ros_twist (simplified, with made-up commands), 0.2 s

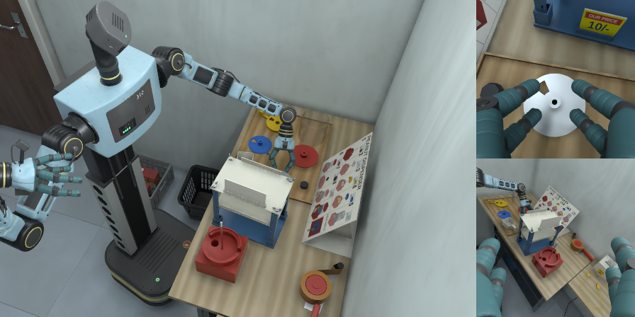R 249 -332 622, 51 75 -41, 85 -41 33, 112, tips 19 -66 131, 19 66 131, -19 66 131, -19 -66 131. L 507 370 91, 27 -55 -79, -90 -44 0, 32, tips 19 24 131, 19 -24 131, -19 -24 131, -19 24 131. Base. Camera 938 -624 1480, -34 52 -78, 83 56 2

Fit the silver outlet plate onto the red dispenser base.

right_twist: {linear: {x: -0.004, y: 0.000, z: 0.001}, angular: {x: 0.00, y: 0.00, z: 0.00}}
right_gripper: {position: 0.112}
right_thumb: {thumb_x: 0.000, thumb_y: 0.000, thumb_z: 0.000}
right_index: {index_x: 0.000, index_y: 0.000, index_z: 0.000}
right_middle: {middle_x: 0.000, middle_y: 0.000, middle_z: 0.000}
right_ring: {ring_x: 0.000, ring_y: 0.000, ring_z: 0.000}
left_twist: {linear: {x: 0.000, y: 0.000, z: 0.000}, angular: {x: 0.00, y: 0.00, z: 0.00}}
left_gripper: {position: 0.031}
left_thumb: {thumb_x: 0.000, thumb_y: 0.000, thumb_z: 0.000}
left_index: {index_x: 0.000, index_y: 0.000, index_z: 0.000}
left_middle: {middle_x: 0.000, middle_y: 0.000, middle_z: 0.000}
left_ring: {ring_x: 0.000, ring_y: 0.000, ring_z: 0.000}
cmd_vel: {linear: {x: 0.000, y: 0.000}, angular: {z: 0.00}}
